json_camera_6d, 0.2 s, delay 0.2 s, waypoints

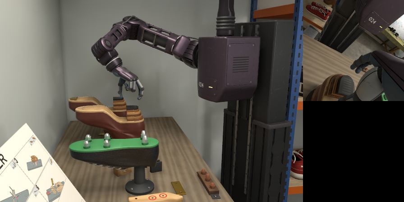R -81 -19 1081, 1 97 22, 98 4 -20, 59, tips 12 4 105, 20 75 106, 5 75 105, -8 33 56, -18 33 50. Base. Camera 456, -1 -98 -22
{"arm": {"position": [-0.081, -0.019, 1.081], "rotation": [0.201, -0.219, 0.955, 0.980, 0.038, -0.197], "gripper": 0.059, "thumb": [0.012, 0.004, 0.105], "index": [0.020, 0.075, 0.106], "middle": [0.005, 0.075, 0.105], "ring": [-0.008, 0.033, 0.056], "little": [-0.018, 0.033, 0.050]}, "base": [0.000, 0.000, 0.000]}

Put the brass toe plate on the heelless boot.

{"arm": {"position": [-0.106, -0.030, 1.124], "rotation": [0.471, -0.198, 0.860, 0.882, 0.094, -0.461], "gripper": 0.060, "thumb": [0.012, 0.003, 0.105], "index": [0.020, 0.075, 0.106], "middle": [0.005, 0.076, 0.105], "ring": [-0.008, 0.033, 0.056], "little": [-0.017, 0.033, 0.050]}, "base": [0.000, 0.000, 0.000]}
